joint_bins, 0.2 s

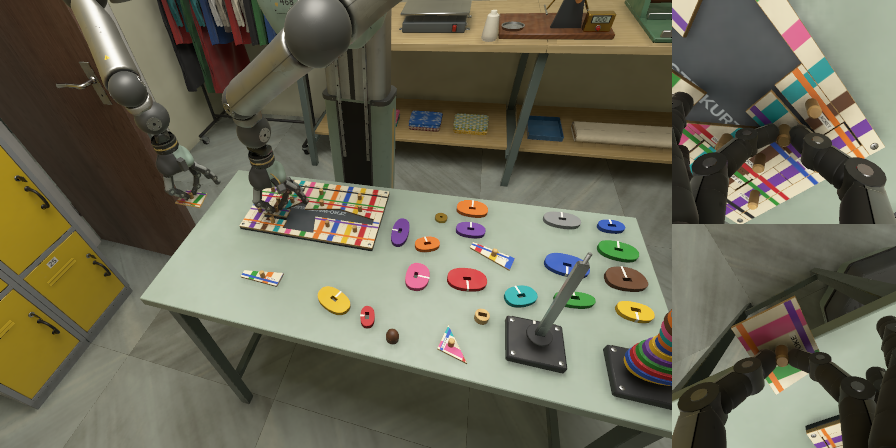R joints 89 57 -124 113 -57 -14 -22, 410 -311 849, 0 0 -100, -96 27 0, 7, tips 0 -15 144, 23 79 145, 0 10 146, -23 78 145. L joints 86 -7 -125 98 -56 -8 -23, 360 -59 825, 0 0 -100, 81 -59 0, 6, tips 0 13 145, 23 -78 145, 0 -11 147, -23 -87 141. Torso joints 820. Base. Camera 926 450 1478, -61 -35 -71, -42 90 -10

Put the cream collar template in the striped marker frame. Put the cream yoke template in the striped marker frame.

128 128 128 128 128 128 128 0 128 128 128 128 128 128 128 128 128 128 128 128 127 128 127 127 129 127 127 0 128 128 128 128 128 128 128 128 128 128 128 128 128 128 128 128
